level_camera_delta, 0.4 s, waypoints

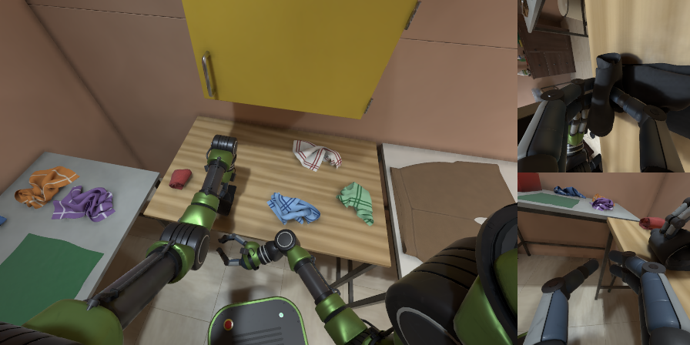R -130 795 245, -92 21 34, 29 -26 92, 14, tips 0 -16 145, 12 15 147, -12 15 147. L -164 767 405, -32 68 -66, 29 73 62, 13, tips 0 14 144, 12 -16 146, -12 -16 146. Base. Head -9 54. Camera 1595, 0 82 58, 100 0 0

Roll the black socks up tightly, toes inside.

Rt500499501i500500500m500499500 L502503504489500506487t500497499i500504499m500505498 B500500500 E500500
